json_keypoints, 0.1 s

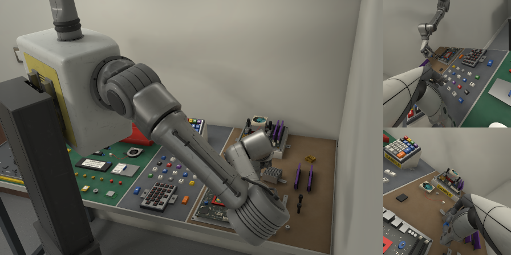R 499 -269 77, 3 1 -100, 88 47 3, 0, tips 18 39 122, 19 62 123, 7 48 69, -11 45 60. L 378 192 133, 0 0 -100, -14 99 0, 104, tips 9 10 133, 25 -112 135, 7 -113 135, -11 -113 131. Base. Camera -307 -903 880, 54 67 -51, 75 -66 -7
{"right": {"points": [495.2, -269.9, 197.1, 489.7, -273.9, 76.9, 507.4, -264.6, 77.4], "thumb": [17.8, 39.2, 121.8], "index": [18.9, 62.3, 123.3], "middle": [7.2, 48.0, 68.6], "ring": [-10.6, 45.5, 60.5]}, "left": {"points": [377.7, 192.3, 253.1, 369.3, 253.0, 132.8, 386.6, 130.5, 133.4], "thumb": [8.8, 9.9, 133.1], "index": [24.9, -112.5, 134.8], "middle": [6.5, -112.6, 135.3], "ring": [-11.3, -113.2, 131.3]}, "base": [0.0, 0.0, 0.000]}

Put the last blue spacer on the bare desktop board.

{"right": {"points": [438.3, -273.9, 189.5, 431.7, -277.7, 69.3, 449.4, -268.3, 69.7], "thumb": [17.7, 44.6, 120.4], "index": [19.5, 56.6, 120.3], "middle": [7.2, 48.1, 68.6], "ring": [-10.6, 45.5, 60.3]}, "left": {"points": [377.6, 192.3, 253.2, 369.4, 253.0, 132.9, 386.6, 130.5, 133.5]}, "base": [0.1, 0.0, 0.000]}
